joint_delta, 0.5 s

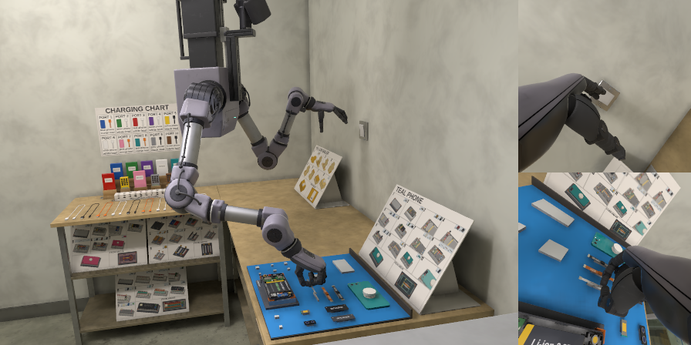R joints -12 32 94 38 -45 -11, 411 -439 45, 0 0 -100, 99 17 0, 0, tips 15 39 108, 21 51 110, 5 44 71, -11 40 63, -27 38 56. L joints 18 14 140 0 -100 0, 481 345 445, 35 24 -91, -93 1 -35, 96, tips 15 12 123, 26 -105 124, 5 -106 125, -16 -106 122, -40 -102 103. Torso joints 570. Base. Camera 474 -1578 665, -18 96 -22, 98 17 -5

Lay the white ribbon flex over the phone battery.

R297599639457602651500t501502498i500497499m500500498r500501499l500501499 L501500500500500499500t500500500i500500500m500500500 B500500500
